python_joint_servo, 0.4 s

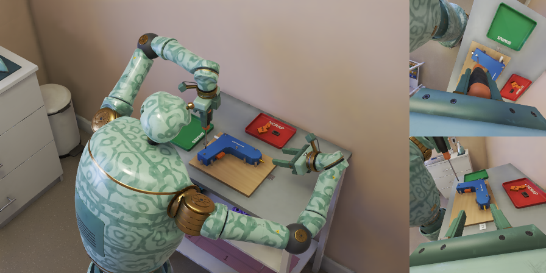R joints 84 46 -52 81 -80 105 -104, 566 -165 123, -24 88 -41, 96 27 0, 56. L joints 141 25 -86 111 -95 117 -15, 413 59 218, -1 0 -100, 90 43 -1, 31. Torso joints 148. Base. Camera -444 -1041 1514, 43 56 -70, 79 -61 0
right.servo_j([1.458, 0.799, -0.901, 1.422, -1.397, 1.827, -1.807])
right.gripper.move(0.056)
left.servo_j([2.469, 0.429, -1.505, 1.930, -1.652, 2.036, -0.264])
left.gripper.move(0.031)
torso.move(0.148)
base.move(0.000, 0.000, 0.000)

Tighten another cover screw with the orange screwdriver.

right.servo_j([1.457, 0.799, -0.901, 1.421, -1.397, 1.827, -1.807])
left.servo_j([2.476, 0.434, -1.604, 1.701, -1.745, 2.116, 0.379])
left.gripper.move(0.000)
